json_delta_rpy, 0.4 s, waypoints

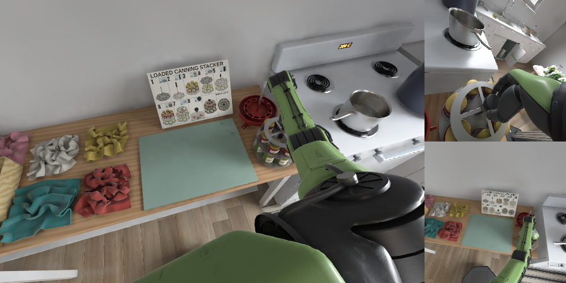R 447 -540 227, 8 4 -100, -77 -63 -8, 34, tips 15 22 124, 24 71 125, 6 70 124, -10 41 58. Base. Head -25 57. Camera 114 -30 886, 49 -23 -84, -42 -91 0

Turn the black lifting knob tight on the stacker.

{"arm": {"position": {"x": 1.1, "y": 0.5, "z": -0.1}, "rotation": {"roll": -0.7, "pitch": -0.7, "yaw": -26.9}, "grip": 0.20, "thumb": {"thumb_x": 0.3, "thumb_y": 5.1, "thumb_z": -1.0}, "index": {"index_x": -0.5, "index_y": -2.3, "index_z": -0.3}, "middle": {"middle_x": 0.0, "middle_y": -1.9, "middle_z": -0.4}, "ring": {"ring_x": 0.0, "ring_y": 0.9, "ring_z": -1.9}}}
